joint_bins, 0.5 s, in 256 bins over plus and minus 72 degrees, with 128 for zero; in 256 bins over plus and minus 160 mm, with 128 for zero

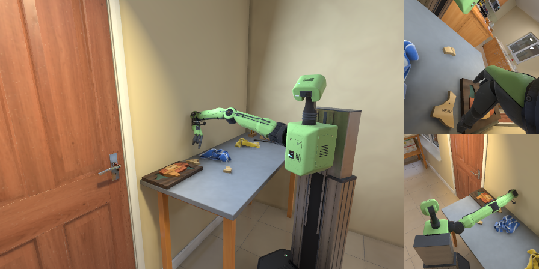R joints -49 116 32 101 36, 415 -599 1014, 30 1 -95, 2 100 2, 71, tips 15 -12 123, 15 105 124, 7 43 74, -10 40 66. Torso joints 607. Base. Camera 929 713 1420, -38 -90 -23, -92 40 -2

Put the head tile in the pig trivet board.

128 128 128 128 128 188 128 128 128 128 128 128 128 128 128 128 128 128 107 128 128 128
